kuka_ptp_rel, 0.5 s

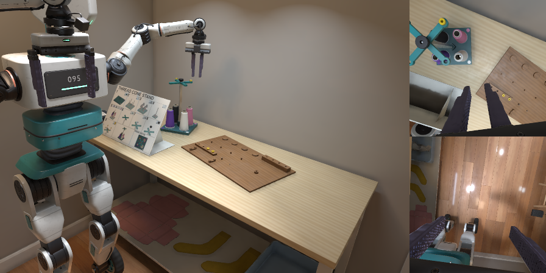R joints 150 28 -122 87 -40 97 -133, 410 -162 458, 0 0 -100, 0 -100 0, 128. L joints 44 128 -46 73 -66 102 -102, 144 702 372, 0 0 -100, 87 50 0, 27. Torso joints 400. Base. Camera 1186 -557 701, -56 73 -39, 78 63 6

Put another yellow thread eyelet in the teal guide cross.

L: PTP_REL {A1 1.61, A2 -1.42, A3 -3.08, A4 6.02, A5 -0.36, A6 -4.57, A7 5.03}
SET_base({forward 0.4, left 0.0, turn_left -0.01})
